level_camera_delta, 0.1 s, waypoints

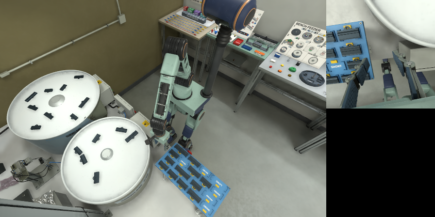R -39 959 387, 0 100 0, -81 0 59, 65. Base. Camera 1011, -2 82 57, 100 3 0

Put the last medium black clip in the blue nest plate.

R422484530500487500500 B501499500
